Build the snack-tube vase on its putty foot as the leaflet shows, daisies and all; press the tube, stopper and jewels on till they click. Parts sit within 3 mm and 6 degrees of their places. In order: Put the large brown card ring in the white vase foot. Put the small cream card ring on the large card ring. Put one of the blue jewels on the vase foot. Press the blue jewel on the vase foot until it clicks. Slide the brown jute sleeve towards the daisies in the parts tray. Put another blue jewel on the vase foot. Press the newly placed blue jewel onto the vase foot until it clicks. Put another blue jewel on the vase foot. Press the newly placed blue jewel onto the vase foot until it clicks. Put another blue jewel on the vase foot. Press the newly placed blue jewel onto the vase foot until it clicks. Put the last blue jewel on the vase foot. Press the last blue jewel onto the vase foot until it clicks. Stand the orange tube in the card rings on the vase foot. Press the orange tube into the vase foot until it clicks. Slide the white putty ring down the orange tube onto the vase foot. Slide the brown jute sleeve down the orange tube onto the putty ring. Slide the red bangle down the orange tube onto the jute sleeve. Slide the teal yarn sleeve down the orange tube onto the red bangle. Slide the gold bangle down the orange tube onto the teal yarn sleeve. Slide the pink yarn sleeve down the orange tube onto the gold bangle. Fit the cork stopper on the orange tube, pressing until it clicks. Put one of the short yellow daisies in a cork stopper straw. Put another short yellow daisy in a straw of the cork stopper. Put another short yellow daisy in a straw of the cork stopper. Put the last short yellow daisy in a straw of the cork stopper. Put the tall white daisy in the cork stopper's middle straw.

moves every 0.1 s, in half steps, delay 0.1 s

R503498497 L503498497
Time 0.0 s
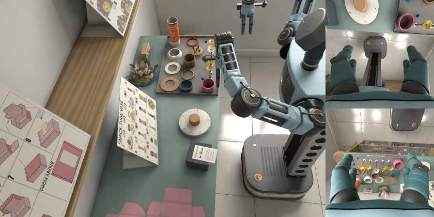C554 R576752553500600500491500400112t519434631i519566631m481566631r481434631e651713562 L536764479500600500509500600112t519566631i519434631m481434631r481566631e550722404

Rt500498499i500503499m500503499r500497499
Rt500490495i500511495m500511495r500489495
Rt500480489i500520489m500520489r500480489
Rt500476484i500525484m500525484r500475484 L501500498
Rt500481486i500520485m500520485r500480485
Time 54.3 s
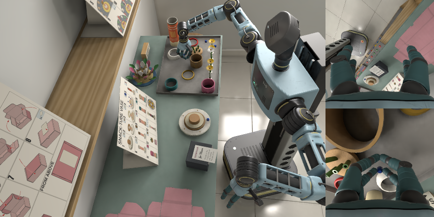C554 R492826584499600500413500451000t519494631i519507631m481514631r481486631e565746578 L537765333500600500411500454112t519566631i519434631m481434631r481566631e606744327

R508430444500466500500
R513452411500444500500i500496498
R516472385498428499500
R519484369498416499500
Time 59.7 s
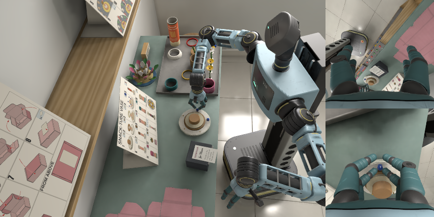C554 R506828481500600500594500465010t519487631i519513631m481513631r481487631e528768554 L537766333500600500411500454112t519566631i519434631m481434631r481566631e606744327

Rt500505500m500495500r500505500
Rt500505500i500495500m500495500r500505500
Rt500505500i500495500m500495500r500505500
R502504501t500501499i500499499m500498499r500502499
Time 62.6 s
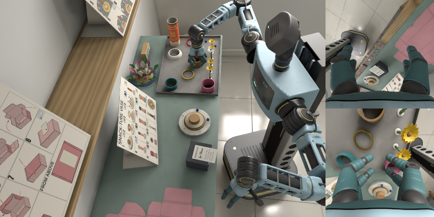C554 R511801541500600499599500487025t519479631i519521631m481521631r481479631e575742579 L537765333500600500411500454112t519566631i519434631m481434631r481566631e606744327

R542464636503484500500
R547464632503484500500e582482484
R553464632503484500500e577488481
R557464630501484498500e568496482
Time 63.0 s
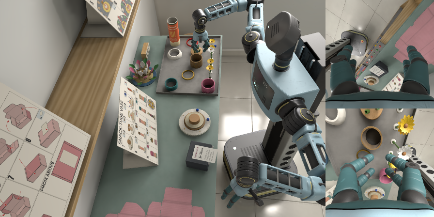C554 R518795563500600499600500496024t519480631i519520631m481520631r481480631e591738577 L537765333500600500411500454112t519566631i519434631m481434631r481566631e606744327

R561464628503486500500
R564466625503486500500
R567472625503486500500
R567486625501484498500
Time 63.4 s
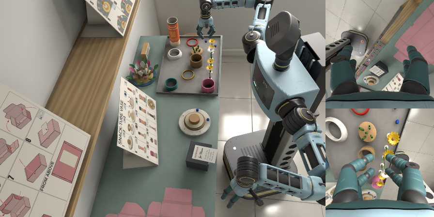C554 R529788587499600499600501506024t519480631i519520631m481520631r481480631e604736573 L537765333500600500411500454112t519566631i519434631m481434631r481566631e606743327

R566506622501484498500e521504491
R560542612501486498500e514514496
R550576595503488500500e508520499
R537606568e499524504
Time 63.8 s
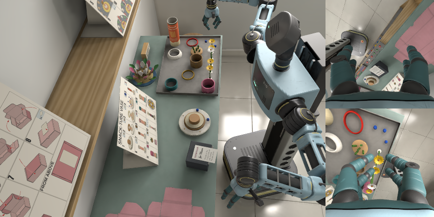C554 R538791604500600498599501514024t519480631i519520631m481520631r481480631e607737572 L538765333500600500411500454112t519566631i519434631m481434631r481566631e606744327

R523626544e495526506
R513638522503498500500e487528510
R506638508e484528510
R502624501e481526510
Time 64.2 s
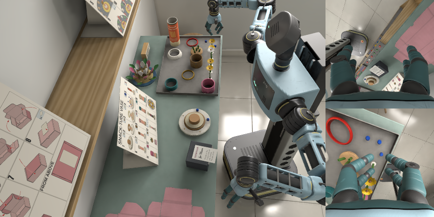C554 R542812612500600499599500516024t519480631i519520631m481520631r481480631e606741573 L538765333500600500411500454112t519566631i519434631m481434631r481566631e606744327

R500600497e482520509
R500564497e486516507
hold
hold
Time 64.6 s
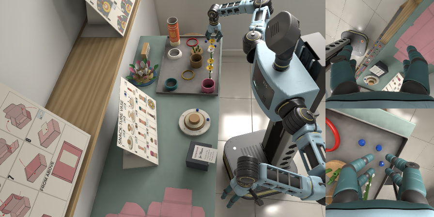C554 R542828612500600499599500516024t519480631i519520631m481520631r481480631e603745575 L537765333500600500411500454112t519566631i519434631m481434631r481566631e606744327

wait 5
R501500498
hold
hold
R501498498
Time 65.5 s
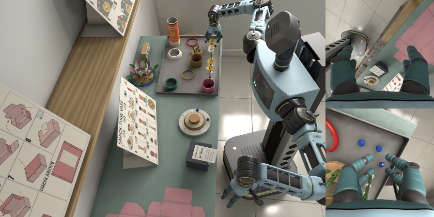C554 R542828612500600500599500516024t519480631i519520631m481520631r481480631e603746575 L537765333500600500411500454112t519566631i519434631m481434631r481566631e606743327

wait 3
R501516498
R503530497
R503536497
R501530498
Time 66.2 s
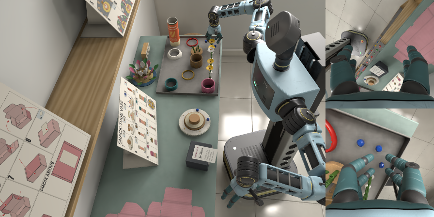C554 R542830612500600500599500516024t519480631i519520631m481520631r481480631e602746575 L538765333500600500411500454112t519566631i519434631m481434631r481566631e606743327

R501518498
R501508498
R497502497
R491500498
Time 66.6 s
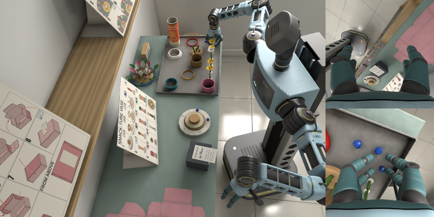C554 R542834611500600500599500516024t519480631i519520631m481520631r481480631e601747576 L537765333500600500411500454112t519566631i519434631m481434631r481566631e606743327

R487500497
R486498498
R493488499
R503476500
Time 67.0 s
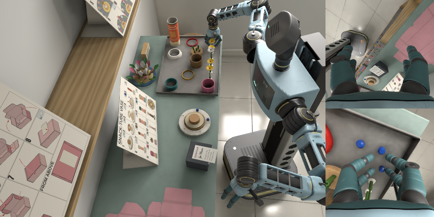C554 R540835611500600500599500516024t519480631i519520631m481520631r481480631e600747576 L537765333500600500411500454112t519566631i519434631m481434631r481566631e606743327

R510470501
R513470500
R510480501
hold
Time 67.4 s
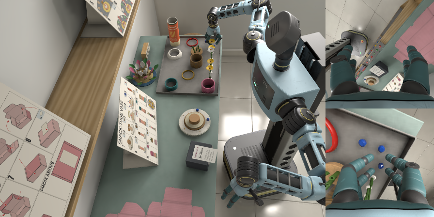C554 R541830611500600500599500516024t519480631i519520631m481520631r481480631e601745575 L538765333500600500411500454112t519566631i519434631m481434631r481566631e606743327

R502496501
R500498500
hold
hold
R500516500e496508502
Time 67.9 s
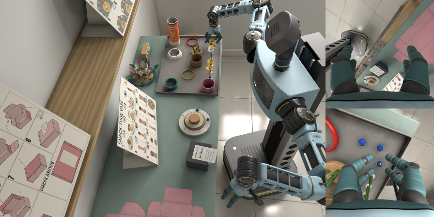C554 R541829611500600500599500516024t519480631i519520631m481520631r481480631e602745575 L537765333500600500411500454112t519566631i519434631m481434631r481566631e606743327

R500530500e492512503
R499536502e488516505
R500532500
R500520500
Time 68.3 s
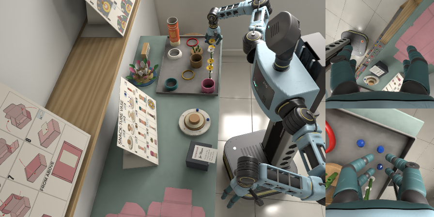C554 R541834611500600500599500516024t519480631i519520631m481520631r481480631e600747576 L537765333500600500411500454112t519566631i519434631m481434631r481566631e606744327

hold
hold
Rt500505500i500496500m500496500r500504500
hold
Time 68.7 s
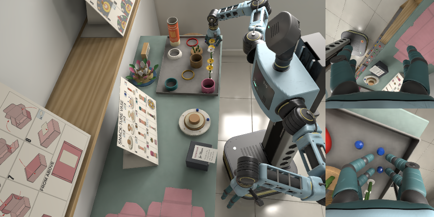C554 R541835611500600500599500516024t519480631i519520631m481520631r481480631e600747576 L538765333500600500411500454112t519566631i519434631m481434631r481566631e606744327

Rr500504500
Rt500505500i500496500m500496500r500504500
Rt500505500i500496500m500496500r500504500
Rt500505500i500496500r500504500
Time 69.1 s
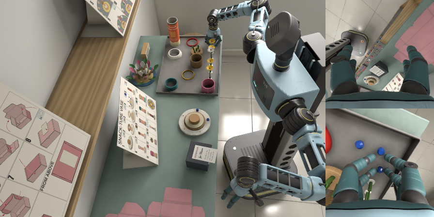C554 R541835611500600500599500517016t519484631i519516631m481516631r481484631e600747576 L538766333500600500411500454112t519566631i519434631m481434631r481566631e606744327

Rt500506500i500496500m500501500r500499500
Rt500506500i500496500r500499500
Rt500506500i500496500
Rt500506500i500496500
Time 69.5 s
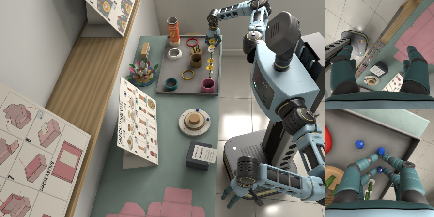C554 R541835611500600500599500517006t519490631i519512631m481516631r481485631e600747576 L538766333500600500411500454112t519566631i519434631m481434631r481566631e606744327

Ri500496500
Ri500496500
Ri500495500
R504504501t500505498i500496498m500496499r500505498
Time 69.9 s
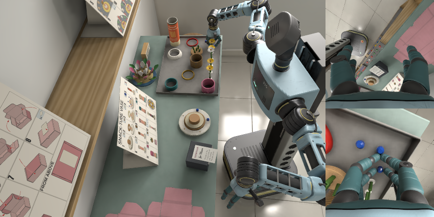C554 R541835611499600500599500517000t519494632i519508631m481516631r481484631e600747576 L537766333500600500411500454112t519566631i519434631m481434631r481566631e606744327

Rt500506497i500495497m500494498r500507498
Ri500495497
hold
hold
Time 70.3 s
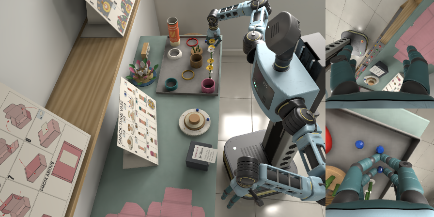C554 R541835611500600500599500517000t519495631i519508631m481515630r481486631e600747576 L537766333500600500411500454112t519566631i519434631m481434631r481566631e606744327

R503474500
R503444500
R502406501e525476490
R501380498e530474486
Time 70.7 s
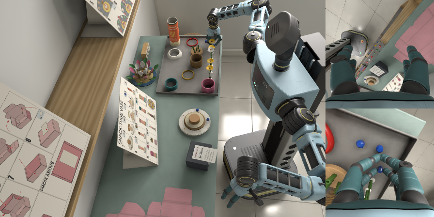C554 R541832611500600500599500516000t519495631i519508631m481515630r481487631e601746576 L537765334500600500411500454112t519566631i519434631m481434631r481566631e606744327

R500386497e522478490
R501424498e514486493
hold
hold
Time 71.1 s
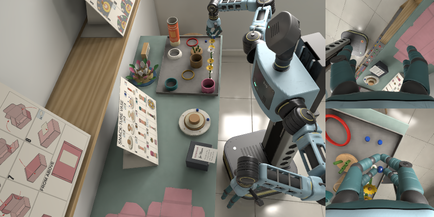C554 R541814611500600500599500516000t519495631i519508631m481515630r481487631e605742574 L538765333500600500411500454112t519566631i519434631m481434631r481566631e606744327

Rt500504499i500496498m500496499r500504499
hold
R501490498
R500462497t500503498
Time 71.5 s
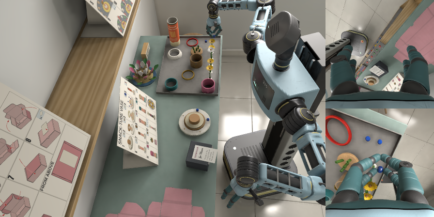C554 R541813611500600500599500516000t519496631i519508631m481515630r481486631e606742574 L537765333500600500411500454112t519566631i519434631m481434631r481566631e606744327

R493430489500498500500
R481406470500496500500
R465400446500492500500i500496498e498484499
R448420419500488500500e489492504
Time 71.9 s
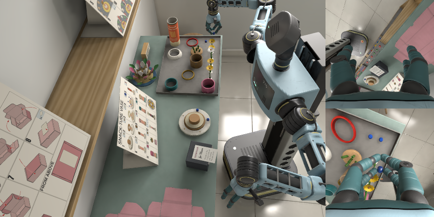C554 R540804610500600500598500517000t519496631i519508631m481515631r481486631e606740573 L538765333500600500411500454112t519566631i519434631m481434631r481566631e606744327

R434448399500484500500
R424478388500482500500t500502499
R421500383498482499500
R420514382497482500500
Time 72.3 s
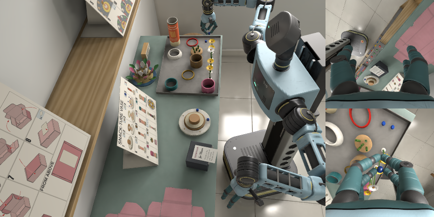C554 R529793595500600501597500525000t519496631i519508630m481515631r481486631e603738574 L538765333500600500411500454112t519566631i519434631m481434631r481566631e606744327

R421522380497480500500
R422524378499480502500e422516520
R426526377499480502500i500497499e412520517
R429526374499482502500e409526514
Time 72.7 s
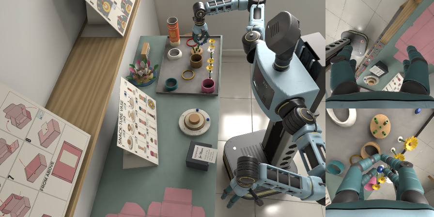C554 R516796575500600501593500536000t519495631i519508630m481515631r481486631e592739578 L537765333500600500411500454112t519566631i519434631m481434631r481566631e606743327

R433526375499482502500
R437526373499482502500
R442526371499480502500
R445526367499480502500
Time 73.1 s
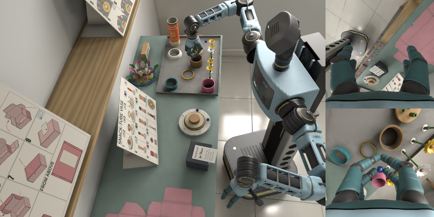C554 R504801554500600501589499545000t519495631i519508630m481515631r481486631e576743579 L537765333500600500411500454112t519566631i519434631m481434631r481566631e606744327

R450526365499480502500
R454526366499482502500
R458526364499482502500
R462524363499482502500
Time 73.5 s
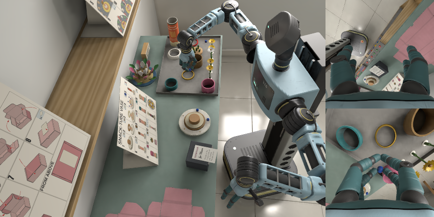C554 R495806532500600501583499555000t519495631i519508630m481515631r481486631e557748576 L537765333500600500411500454112t519566631i519434631m481434631r481566631e606744327

R465524362499482502500
R468524362497482500500
R471526362499482502500e400530417
R473528362499482502500
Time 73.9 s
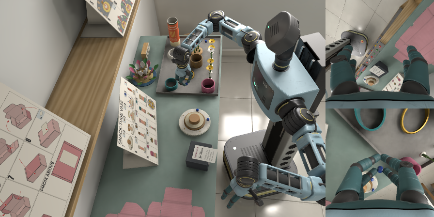C554 R488810509501600501577499564000t519495631i519508630m481515631r481486631e538755566 L537765333500600500411500454112t519566631i519434631m481434631r481566631e606744327

R472532363499482502500
R472538366499482502500
R475546376499482502500
R481554402499486502500
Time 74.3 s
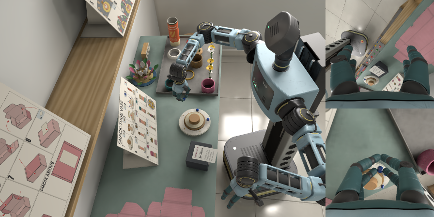C554 R483815485501600501570499571000t519495631i519508630m481515631r481486631e523760550 L537766333500600500411500454112t519566631i519434631m481434631r481566631e606744327

R488552434499490502500
R494536466
hold
Rt500502499
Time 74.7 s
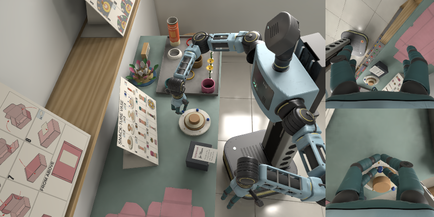C554 R480824472501600501565499576000t519495631i519508630m481515631r481486631e517764538 L537766333500600500411500454112t519566631i519434631m481434631r481566631e606744327

R500502503
R500500503499500502500
R500500503
R500508503
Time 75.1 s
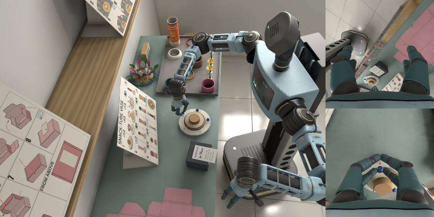C554 R480825471500600500565500576000t519495631i519508630m481515631r481486631e517765538 L537766333500600500411500454112t519566631i519434631m481434631r481566631e606744327

R499520504
R499526504
R500524503
R502520501
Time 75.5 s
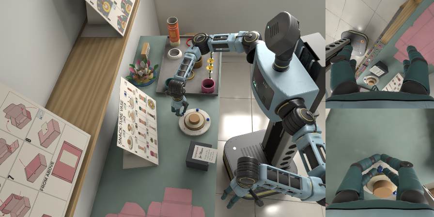C554 R480828472500600500565500576000t519495631i519508630m481515631r481486631e517766538 L537766333500600500411500454112t519566631i519434631m481434631r481566631e606744327

R502518501
R502514501
hold
hold
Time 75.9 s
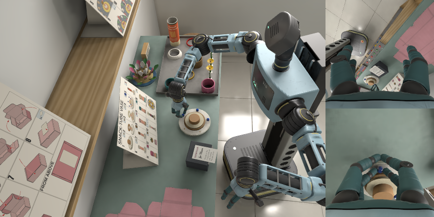C554 R480831472500600500565500576000t519495631i519508630m481515631r481486631e518767538 L537766333500600500411500454112t519566631i519434631m481434631r481566631e606744327

hold
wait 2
R500500503
R500500506
hold
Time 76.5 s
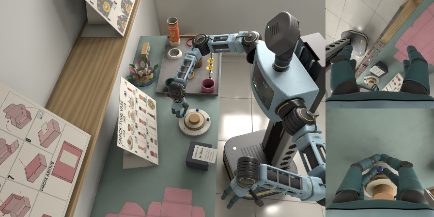C554 R480831472500600500565500576000t519495631i519508630m481515631r481486631e518767538 L537766333500600500411500454112t519566631i519434631m481434631r481566631e606744327

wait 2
Rt500499499i500499499m500497499r500503498
Rt500493500i500505500m500499500r500500499
Rt500487501i500510501m500502501r500497500
Rt500487501i500510501m500503501r500497501
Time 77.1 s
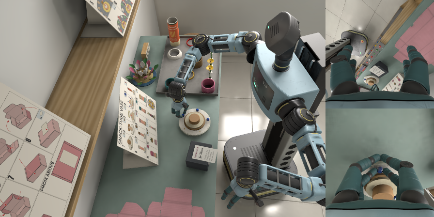C554 R480831472500600500565500576000t519493630i519509630m481515631r481486631e518767538 L538766333500600500411500454112t519566631i519434631m481434631r481566631e606744327

R502498501t500492500r500497500
Rt500497500m500502500r500498500
Ri500501500
hold
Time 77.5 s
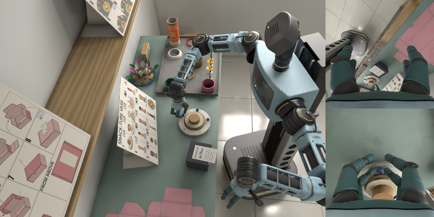C554 R480831472500600500565500576021t519481631i519519631m481518631r481482631e518767538 L537766333500600500411500454112t519566631i519434631m481434631r481566631e606744327

R502490501t500501500
R502478504t500503500i500497500m500497500r500502500
R502476504499500502500t500505500i500495500m500495500r500505500
Rt500505500i500495500m500495500
Rt500505500i500495500m500495500r500505500
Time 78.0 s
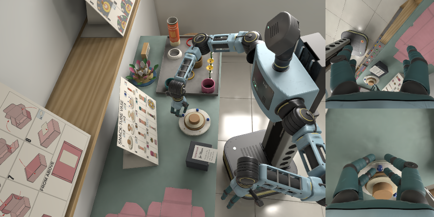C554 R480828472500600500565500576017t519484631i519517631m481516631r481484631e518766539 L537766333500600500411500454112t519566631i519434631m481434631r481566631e606744327

Rt500505500i500495500m500495500r500505500
Rt500505500i500495500m500495500r500505500
Rt500505500i500495500m500495500r500505500
Rt500505500i500495500m500495500r500505500
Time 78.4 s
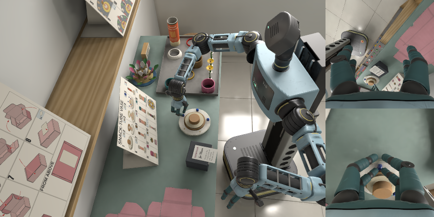C554 R480828472500600500565501576005t519490631i519511631m481510631r481490631e518766539 L537766333500600500411500454112t519566631i519434631m481434631r481566631e606744327

Rt500505500i500495500m500495500r500505500
R503504503t500506497i500491496m500491496r500508496
R502510501t500517490i500474484m500474484r500525485
R500516503t500518490i500472483m500473483r500527484
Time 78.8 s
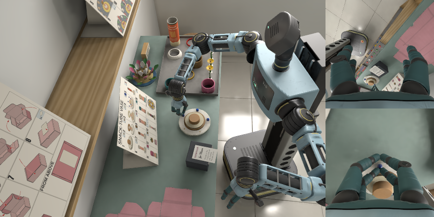C554 R480828472500600500565501576000t519494631i519507632m481506632r481493631e518766539 L537766333500600500411500454112t519566631i519434631m481434631r481566631e606744327

R500520503t500511495i500482491m500482491r500517491
R500520503t500503499i500493497m500493497r500507497
R500520503t500501499i500496498m500496498r500503498
Ri500496498
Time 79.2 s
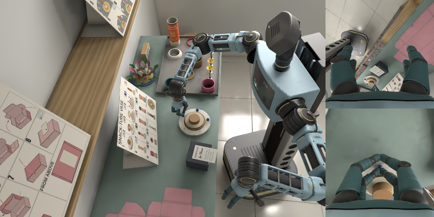C554 R480829472500600499565501576000t519495631i519506631m481505631r481494630e518766539 L538765333500600500411500454112t519566631i519434631m481434631r481566631e606744327

Ri500496498m500497499r500503499
Rm500497499
Rt500502499r500503499
R501510508502502501500i500496498m500497499r500502499
R503492524502510501500m500498499
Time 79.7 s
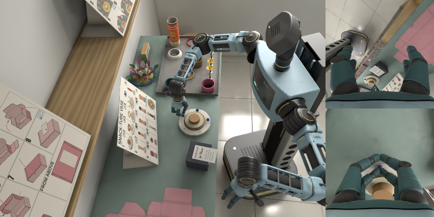C554 R480829472500600499565501576000t519494630i519507631m481506630r481494629e518767539 L538766333500600500411500454112t519566631i519434631m481434631r481566631e606744327

R507474548502520501500t500501499i500497498r500501500
R510462584502534501500t500496500i500503500m500504501r500497501
R515458612502544501500t500488500i500511500m500513501r500489501
R517466631500552500500t500485501i500515501m500516501r500485501
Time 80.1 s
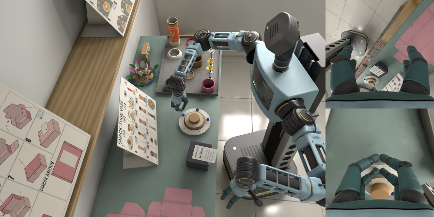C554 R481825483499600499576501565004t519490630i519509631m481509630r481490630e523764548 L537766333500600500411500454112t519566631i519434631m481434631r481566631e606744327

R517476638501556498500
R516482642500558497500t500494500m500507500r500493500
R516486642500560497500t500499500i500503500
R518488642501560498500
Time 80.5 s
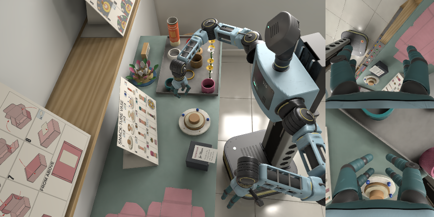C554 R483821503499600499591501541027t519478631i519521632m481522631r481478631e532761560 L537765333500600500411500454112t519566631i519434631m481434631r481566631e606744327

R521488642500560500500i500499499m500499500r500501500
R524488641500558500500
R528488640501558498500t500501500i500499500
R531488639501560498500
